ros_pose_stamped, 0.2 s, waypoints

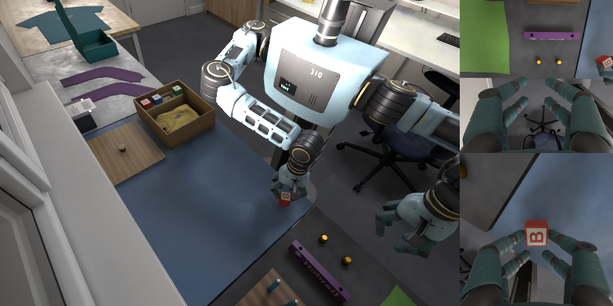R 324 149 56, 0 0 -100, 54 -84 1, 31, tips 19 -23 131, 19 24 131, -19 17 130, -19 -17 130. L 348 407 222, 1 0 -100, -11 -99 0, 26, tips 19 21 131, 19 -21 131, -19 -21 131, -19 21 131. Base. Camera 741 259 716, -48 -41 -78, -69 73 4
right_pose: {position: {x: 0.3235, y: 0.1493, z: 0.0563}, orientation: {x: 0.959, y: 0.283, z: 0.000, w: 0.003}}
right_gripper: {position: 0.0305}
right_thumb: {thumb_x: 0.0186, thumb_y: -0.0229, thumb_z: 0.1312}
right_index: {index_x: 0.0186, index_y: 0.0238, index_z: 0.1311}
right_middle: {middle_x: -0.0186, middle_y: 0.0169, middle_z: 0.1299}
right_ring: {ring_x: -0.0186, ring_y: -0.0172, ring_z: 0.1298}
left_pose: {position: {x: 0.3481, y: 0.4068, z: 0.2219}, orientation: {x: 0.998, y: -0.056, z: 0.004, w: 0.002}}
left_gripper: {position: 0.0258}
left_thumb: {thumb_x: 0.0186, thumb_y: 0.0210, thumb_z: 0.1310}
left_index: {index_x: 0.0186, index_y: -0.0210, index_z: 0.1314}
left_middle: {middle_x: -0.0186, middle_y: -0.0209, middle_z: 0.1313}
left_ring: {ring_x: -0.0186, ring_y: 0.0209, ring_z: 0.1311}
base: {forward: 0.0000, left: 0.0000, turn_left: 0.000}

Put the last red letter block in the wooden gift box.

right_pose: {position: {x: 0.3254, y: 0.1417, z: 0.0678}, orientation: {x: 0.969, y: 0.247, z: -0.001, w: 0.003}}
right_gripper: {position: 0.0148}
right_thumb: {thumb_x: 0.0186, thumb_y: -0.0163, thumb_z: 0.1304}
right_index: {index_x: 0.0186, index_y: 0.0148, index_z: 0.1291}
right_middle: {middle_x: -0.0186, middle_y: 0.0138, middle_z: 0.1294}
right_ring: {ring_x: -0.0186, ring_y: -0.0146, ring_z: 0.1293}
left_pose: {position: {x: 0.3481, y: 0.4062, z: 0.2221}, orientation: {x: 0.998, y: -0.060, z: 0.004, w: 0.001}}
left_thumb: {thumb_x: 0.0186, thumb_y: 0.0204, thumb_z: 0.1313}
left_index: {index_x: 0.0186, index_y: -0.0211, index_z: 0.1317}
left_middle: {middle_x: -0.0186, middle_y: -0.0212, middle_z: 0.1315}
left_ring: {ring_x: -0.0186, ring_y: 0.0215, ring_z: 0.1313}
base: {forward: 0.0001, left: 0.0000, turn_left: 0.000}
